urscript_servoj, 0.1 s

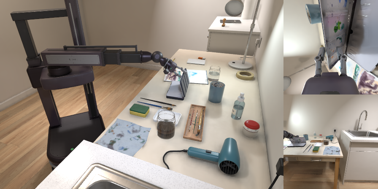R joints -64 80 112 -22 -33 116, 447 736 110, 55 67 -51, -32 -39 -86, 30. Torso joints 460. Camera 1394 127 623, -81 28 -51, 35 94 -3
servoj([-1.1231, 0.080, 0.112, -0.3819, -0.5803, 2.0169])
rq_move(145)
set_torso([0.460])

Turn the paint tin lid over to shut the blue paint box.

servoj([-1.1293, 0.072, 0.104, -0.3482, -0.6352, 1.9916])
rq_move(146)
set_torso([0.461])
